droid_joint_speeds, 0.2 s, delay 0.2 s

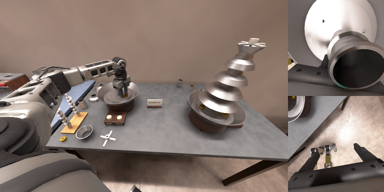R joints 128 66 -111 109 -71 98 -138, 388 -308 307, 0 0 -100, 0 -100 0, 110. L joints 72 62 -72 77 -99 90 102, 484 429 133, 0 0 -100, 100 -3 0, 29. Torso joints 354. Base. Head 31 38. Camera 114 46 520, 67 41 -61, 52 -85 0

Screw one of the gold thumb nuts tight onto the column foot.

[-0.01, -0.04, 0.00, -0.02, 0.00, -0.01, 0.01, 0.00, 0.02, -0.18, -0.01, -0.16, -0.03, 0.01, 0.01, 0.74, 0.000, 0.000, 0.000, 0.00, 0.00, 0.00]
